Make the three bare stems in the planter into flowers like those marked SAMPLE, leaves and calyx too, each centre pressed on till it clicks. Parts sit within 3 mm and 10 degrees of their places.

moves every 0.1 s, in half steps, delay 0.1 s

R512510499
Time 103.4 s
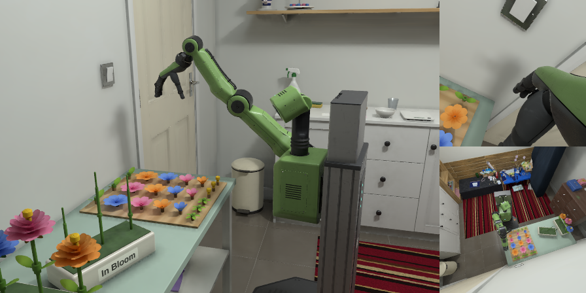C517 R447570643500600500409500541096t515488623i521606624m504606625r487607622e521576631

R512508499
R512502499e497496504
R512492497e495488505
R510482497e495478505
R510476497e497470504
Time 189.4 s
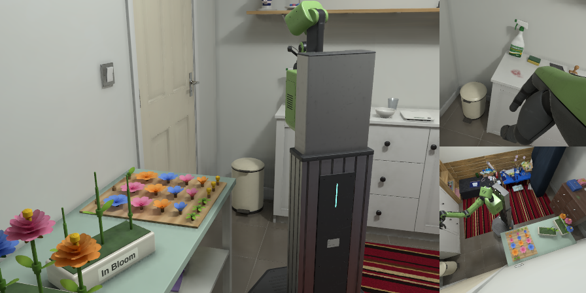C517 R590576787467594513532498595015t515526624i515568626m506543574r490540566e617589712

R544506497 B500500581
R532488480 B499500583
B499500584
B500501588
B501501590
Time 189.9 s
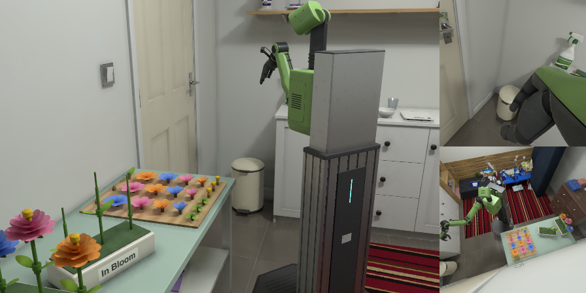C517 R546577781464593502503498600015t515526624i515568626m506543574r490540566e586590714

B501501590
B500501590
B500501591
B500501591
B500501588
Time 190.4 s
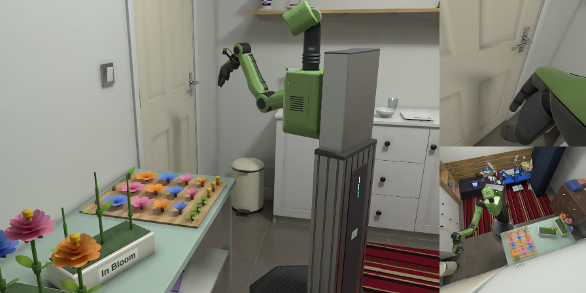C517 R486577753466593490468499595015t515526624i515568626m506543574r490540566e546590704

B500501586
B500501585
B500501582
B499501578
B499501573
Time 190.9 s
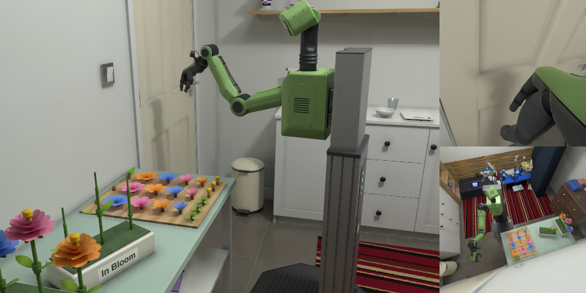C517 R450577720470593481444499583015t515526624i515568626m506543574r490540566e523590690

B499501569
B498501569
B498501564
B498501554
R509500505 B499501547
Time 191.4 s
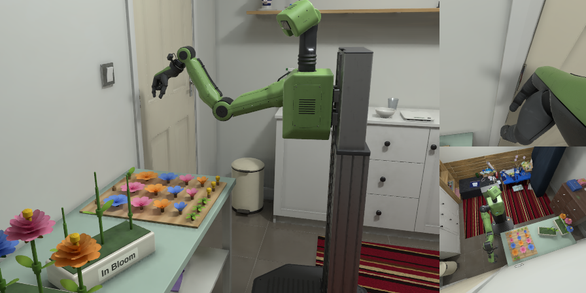C517 R425577678476593474424499565015t515526624i515568626m506543574r490540566e502590668

R509500507 B500501541
B501501535
B501501527
R504500503 B501501520
B500501512
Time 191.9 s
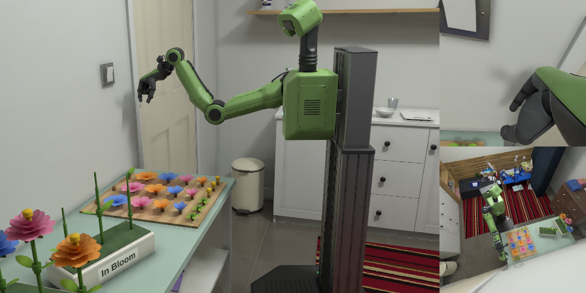C517 R417577656479593471416499555015t515526624i515568626m506543574r490540566e496591657

R507500507 B500501506
R507500505
R504500503
hold
hold
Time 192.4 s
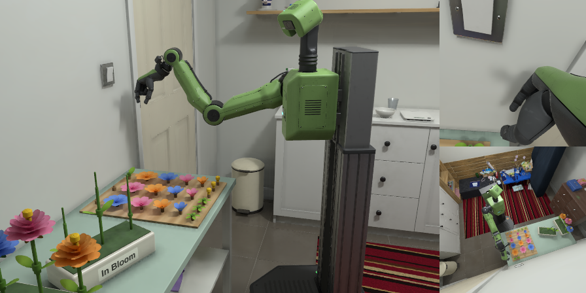C517 R416577654480593471416499554015t515526624i515568626m506543574r490540566e495591656

hold
R500514500500498500500t500501500 B500500500
R492528499
R483542496500496500500
R479548493
R476560489500496500500
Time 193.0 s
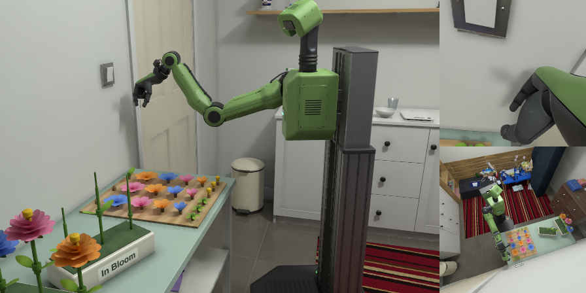C517 R413583653480594471415499552014t515527624i515568626m506543574r490540566e496594655

R472570487500496500500
R470582484500494500500
R469590482
R475594479498496502500
R479594478498496502500
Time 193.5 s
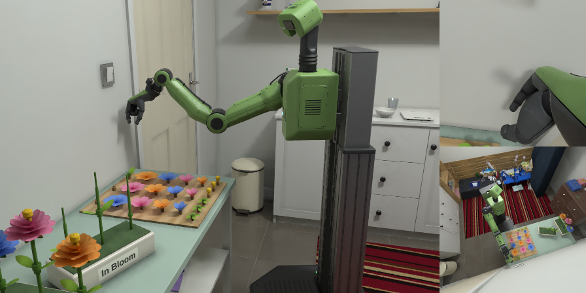C517 R405603649482594470413499549014t515527624i515568626m506543574r490540566e499601652

R485594478498496502500
R487594479500496500500
R493592479500496500500
R498584480498496500500
R502572482
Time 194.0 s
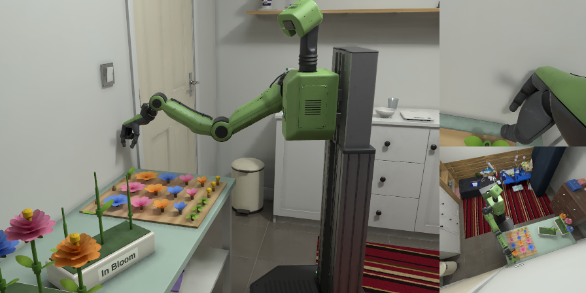C517 R401624643483593468411500545014t515527624i515568626m506543574r490540566e503607649

R502556486498498502500
R505540489
R505528491500498500500
R505514495
hold
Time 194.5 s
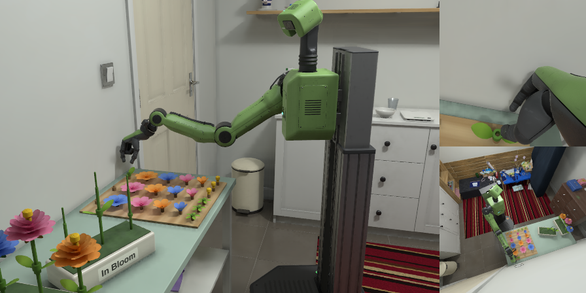C517 R400639640484593467410500544014t515527624i515568626m506543574r490540566e506612647

hold
hold
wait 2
R506496499
R508492499
R508492499
